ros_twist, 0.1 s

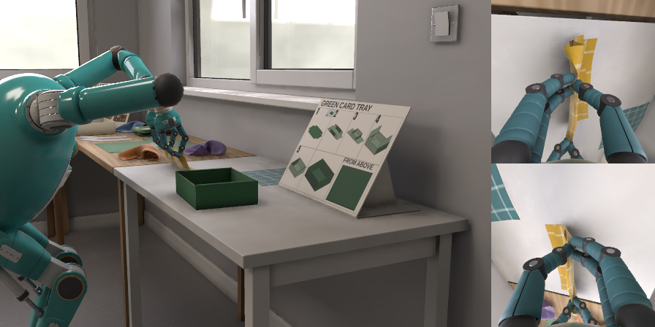R 491 -90 78, 30 1 -95, -95 0 -30, 0, tips 0 -7 145, 12 4 147, -12 2 147. L 497 69 79, 31 4 -95, 95 0 31, 0, tips 0 6 147, 12 -5 147, -12 -4 148. Base. Camera 11 -1948 365, 36 92 -17, 93 -36 -1

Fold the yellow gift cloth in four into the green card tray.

right_twist: {linear: {x: -0.052, y: 0.009, z: -0.044}, angular: {x: 0.01, y: -0.21, z: 0.06}}
right_gripper: {position: 0.000}
right_thumb: {thumb_x: 0.000, thumb_y: 0.000, thumb_z: 0.000}
right_index: {index_x: 0.000, index_y: 0.000, index_z: 0.000}
right_middle: {middle_x: 0.000, middle_y: 0.000, middle_z: 0.000}
left_twist: {linear: {x: -0.054, y: 0.000, z: -0.042}, angular: {x: 0.01, y: -0.17, z: 0.02}}
left_gripper: {position: 0.000}
left_thumb: {thumb_x: 0.000, thumb_y: 0.000, thumb_z: 0.000}
left_index: {index_x: 0.000, index_y: 0.000, index_z: 0.000}
left_middle: {middle_x: 0.000, middle_y: 0.000, middle_z: 0.000}
cmd_vel: {linear: {x: 0.000, y: 0.000}, angular: {z: 0.00}}
